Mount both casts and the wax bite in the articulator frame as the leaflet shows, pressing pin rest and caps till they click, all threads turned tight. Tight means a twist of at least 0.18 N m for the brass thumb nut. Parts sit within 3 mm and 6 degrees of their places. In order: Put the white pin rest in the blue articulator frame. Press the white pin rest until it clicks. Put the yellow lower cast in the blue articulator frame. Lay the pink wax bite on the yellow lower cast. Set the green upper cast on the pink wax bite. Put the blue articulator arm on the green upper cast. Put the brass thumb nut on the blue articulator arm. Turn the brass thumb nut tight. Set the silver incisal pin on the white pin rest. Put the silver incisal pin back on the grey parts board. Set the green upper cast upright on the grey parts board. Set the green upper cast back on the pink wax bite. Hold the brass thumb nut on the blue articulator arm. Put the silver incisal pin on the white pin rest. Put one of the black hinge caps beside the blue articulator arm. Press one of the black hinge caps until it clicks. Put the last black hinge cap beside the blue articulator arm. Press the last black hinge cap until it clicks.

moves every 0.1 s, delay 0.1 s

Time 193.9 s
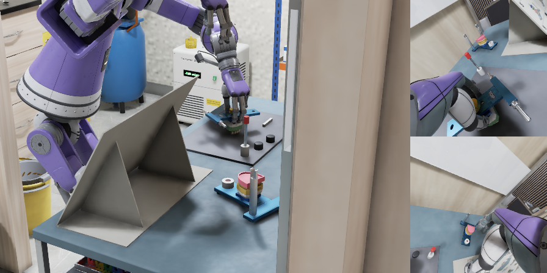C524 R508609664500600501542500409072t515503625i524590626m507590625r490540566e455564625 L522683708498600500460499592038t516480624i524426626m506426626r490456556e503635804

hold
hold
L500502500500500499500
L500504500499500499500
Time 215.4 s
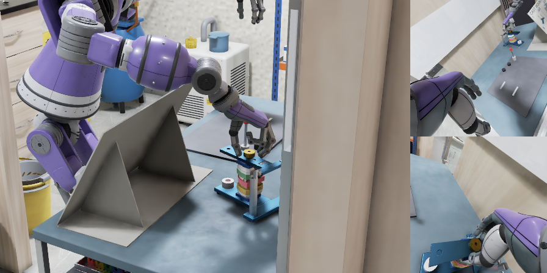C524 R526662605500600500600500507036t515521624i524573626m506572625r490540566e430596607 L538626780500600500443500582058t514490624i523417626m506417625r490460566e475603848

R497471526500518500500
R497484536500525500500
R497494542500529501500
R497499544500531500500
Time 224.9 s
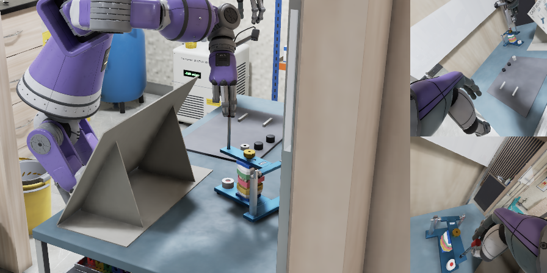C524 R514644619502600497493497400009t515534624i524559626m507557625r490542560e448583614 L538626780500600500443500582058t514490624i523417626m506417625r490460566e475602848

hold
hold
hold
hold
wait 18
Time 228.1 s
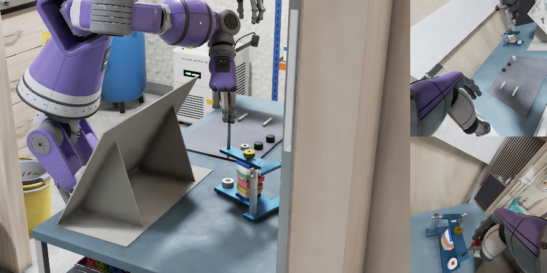C524 R514648619502600497493497400009t515534624i524559626m507557625r490542560e449584614 L538626780500600500443500582058t514490624i523417626m506417625r490460566e475602848

R500507500
R500506500
hold
hold
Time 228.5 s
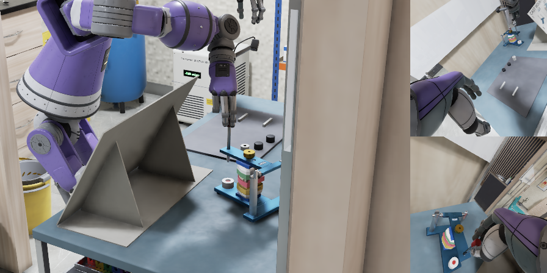C524 R514651619502600496493497400009t515534624i524559626m507557625r490542560e449585614 L538626780500600500443500582058t514490624i523417626m506417625r490460566e475602848

R500500500
hold
R500501500
R500502500e501498500
R500505500e501499500
R500506499e501500500
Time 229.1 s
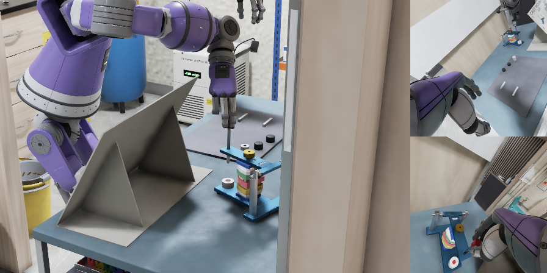C524 R514652619503600497494497400009t515534624i524559626m507557625r490542560e449585614 L538626780500600500443500582058t514490624i523417626m506417625r490460566e475602848

R499509499e501502500
R500508499500500499500
R499509500
R499509500
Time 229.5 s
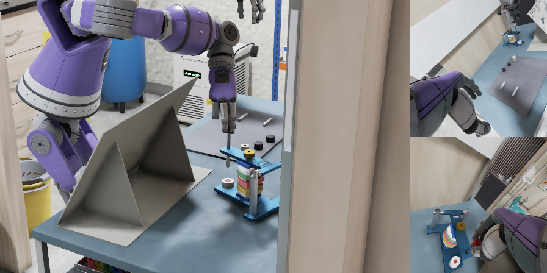C524 R514655619503600497493497400009t515534624i524559626m507557625r490542560e449586614 L538626780500600500443500582058t514490624i523417626m506417625r490460566e475602848

R500509500
R500509499
R500509499501500499500
R499509500
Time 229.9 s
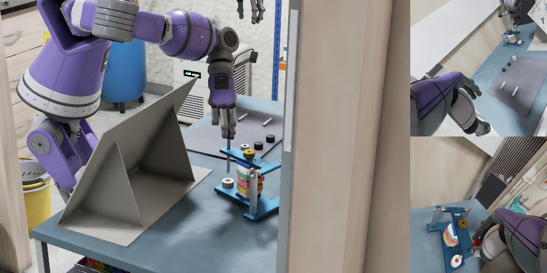C524 R514659619503600497493497400009t515534624i524559626m507557625r490542560e450588614 L538626780500600500443500582058t514490624i523417626m506417625r490460566e475602848

R500506500
R500504500
hold
R500500500
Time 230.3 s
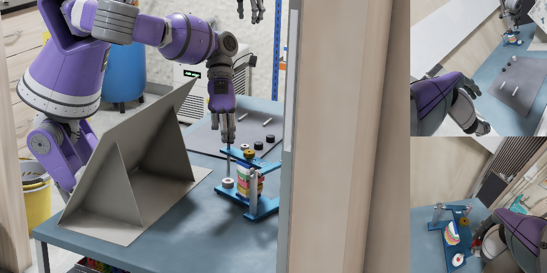C524 R514661619504600497493498400009t515534624i524559626m507557625r490542560e450588614 L538626780500600500443500582058t514490624i523417626m506417625r490460566e475602848

hold
hold
R500502500
R500504500
R500506500
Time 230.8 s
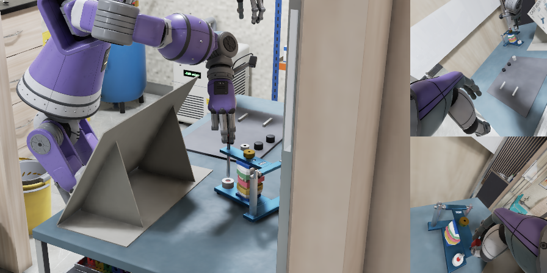C524 R514661619504600497493498400009t515534624i524559626m507557625r490542560e450589614 L538626780500600500443500582058t514490624i523417626m506417625r490460566e475602848

R500506500
R500505500
R500503500
hold
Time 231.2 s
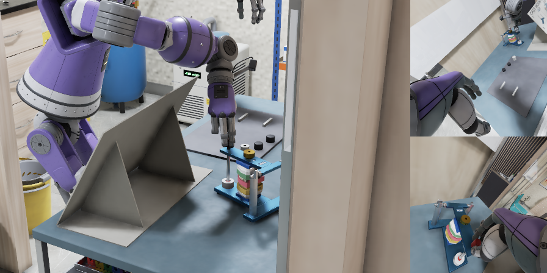C524 R514664619504600497493498400009t515534624i524559626m507557625r490542560e451590614 L538626780500600500443500582058t514490624i523417626m506417625r490460566e475602848

R500501500
hold
hold
hold
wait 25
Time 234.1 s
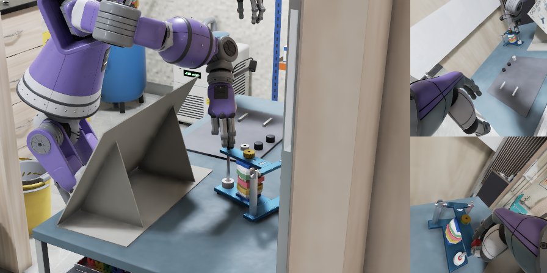C524 R514664619504600497493498400009t515534624i524559626m507557625r490542560e451590614 L538626780500600500443500582058t514490624i523417626m506417625r490460566e475602848

hold
hold
hold
hold
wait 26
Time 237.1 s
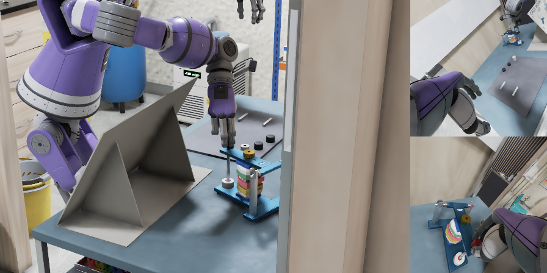C524 R514664619504600497493498400009t515534624i524559626m507557625r490542560e451590614 L538626780500600500443500582058t514490624i523417626m506417625r490460566e475602848

hold
hold
hold
hold
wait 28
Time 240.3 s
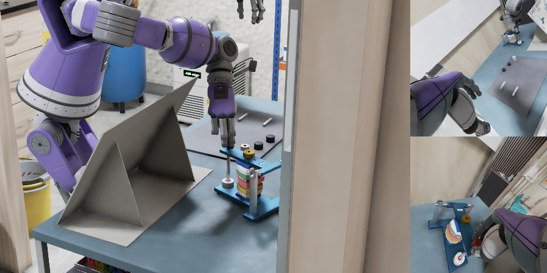C524 R514664619504600497493498400009t515534624i524559626m507557625r490542560e451590614 L538626780500600500443500582058t514490624i523417626m506417625r490460566e475602848

hold
hold
hold
hold
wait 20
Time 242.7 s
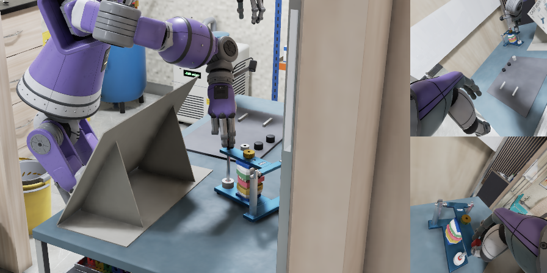C524 R514664619504600497493498400009t515534624i524559626m507557625r490542560e451590614 L538626780500600500443500582058t514490624i523417626m506417625r490460566e475602848

hold
Rt501503499i500498499
Rt500501500i500499500
Rt500499500i500501500m500501500
Rt500498500i500501500m500502500
Rt500498500i500502500m500503500
Rt500497500i500503500m500503500
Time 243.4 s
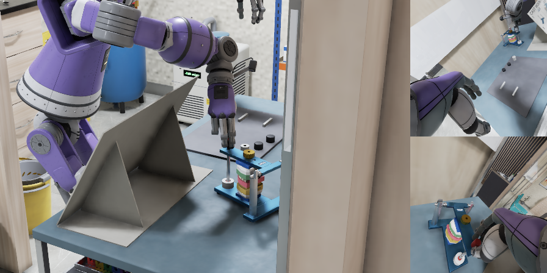C524 R514664619504600497493498400013t515532624i524561626m507559625r490542560e451590614 L538626780500600500443500582058t514490624i523417626m506417625r490460566e475602848

Rt500494500i500507500m500507500r500500501
Rt500489500i500511499m500512500r500499504
Rt500490500i500511500m500512501r500499505
hold
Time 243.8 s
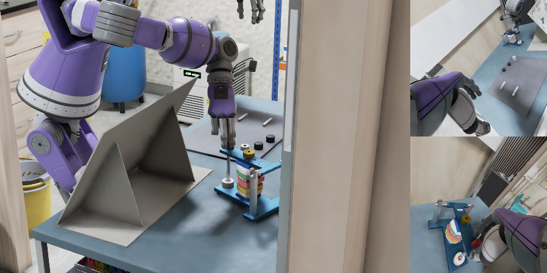C524 R514664619504600497493498400029t515524624i524569625m507568625r490541562e451590614 L538626780500600500443500582058t514490624i523417626m506417625r490460566e475602848

Rr500500503
hold
R500497500
R500487500
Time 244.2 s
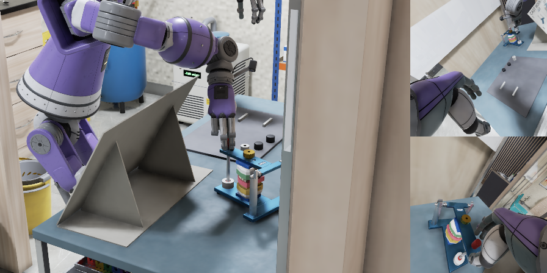C524 R514664619504600497493498400039t515520624i524574626m507573626r490541566e451590614 L538626780500600500443500582058t514490624i523417626m506417625r490460566e475602848

R501475503
R504469514500499500500
R508470528500497501500
R512481542500495501500
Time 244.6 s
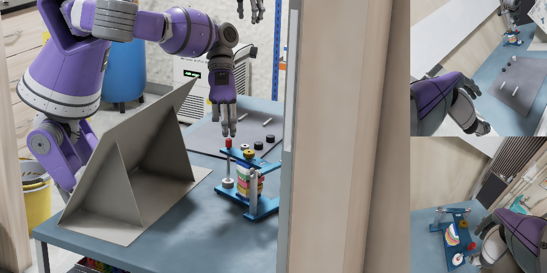C524 R515653624504600497495498400039t515520624i524574626m507573626r490541566e452586615 L538626780500600500443500582058t514490624i523417626m506417625r490460566e475602848

R515493550500493502500e532488520
R515500554501493502500
R516500554501493501500
R516502554501493501500
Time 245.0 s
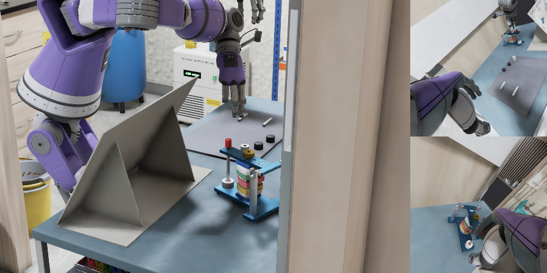C524 R522651645502600498505498400039t515520624i524574626m507573626r490541566e466582624 L538626780500600500443500582058t514490624i523417626m506417625r490460566e475602848

R516504554501493501500e535496533
R515509553501494501500
R514517550501494501500
R512529542501494501500
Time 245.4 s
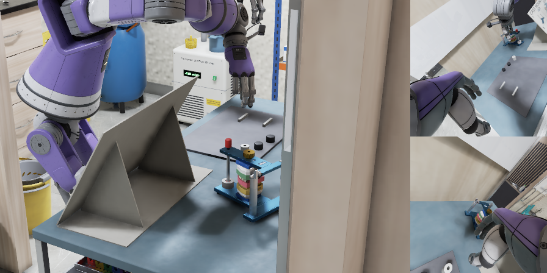C524 R528654667501600499514499401039t515520624i524574626m507573626r490541566e480583637 L538626780500600500443500582058t514490624i523417626m506417625r490460566e475603848

R510541535501495501500
R507548523e519526523
R504548514500498500500e513525517
R502539505e507521510
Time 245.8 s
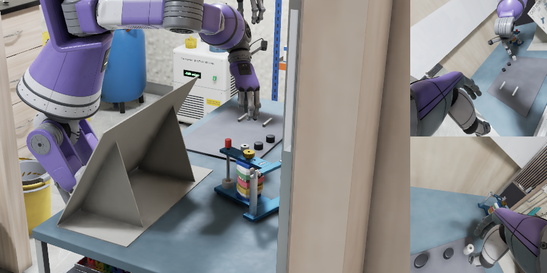C524 R532672677499600499519500402039t515520624i524574626m507573626r490541566e488593647 L538626780500600500443500582058t514490624i523417626m506417625r490460566e475602848

R500528501e504516505
R500513499
R499505500
hold
